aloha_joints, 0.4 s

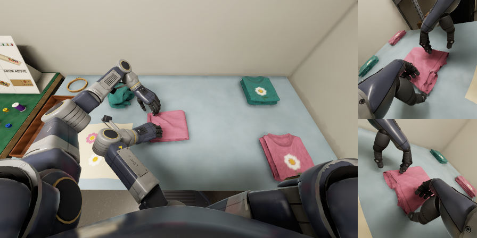R joints 85 -51 -122 62 -86 -94 97, 370 140 54, 15 -2 -99, 61 -79 11, 51, tips 15 14 125, 21 80 126, 4 80 125, -12 80 121, -27 83 109. L joints 25 67 -76 40 105 -99 -104, 510 158 54, -15 -5 -99, 48 87 -12, 52, tips 15 -14 125, 21 -80 126, 4 -81 126, -12 -80 122, -28 -83 109. Torso joints 583. Base. Head 0 58. Camera 102 2 630, 53 0 -85, 0 -100 0
[0.441, 1.173, -1.321, 0.691, 1.833, -1.723, -1.816, 0.54, 0.015, -0.014, 0.125, 0.021, -0.080, 0.126, 0.004, -0.081, 0.126, -0.012, -0.080, 0.122, -0.028, -0.083, 0.109, 1.476, -0.898, -2.126, 1.081, -1.497, -1.644, 1.699, 0.53, 0.015, 0.014, 0.125, 0.021, 0.080, 0.126, 0.004, 0.080, 0.125, -0.012, 0.080, 0.121, -0.027, 0.083, 0.109, 0.583, 0.000, 0.000, 0.000, -0.001, 1.012]

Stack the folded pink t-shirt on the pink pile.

[0.421, 1.166, -1.321, 0.668, 1.827, -1.724, -1.840, 0.54, 0.015, -0.014, 0.125, 0.021, -0.081, 0.126, 0.004, -0.081, 0.126, -0.012, -0.081, 0.122, -0.028, -0.083, 0.109, 1.511, -0.922, -2.125, 1.011, -1.513, -1.658, 1.764, 0.53, 0.015, 0.014, 0.125, 0.021, 0.080, 0.126, 0.004, 0.080, 0.125, -0.012, 0.081, 0.121, -0.027, 0.083, 0.109, 0.584, 0.000, 0.000, 0.000, -0.002, 1.012]
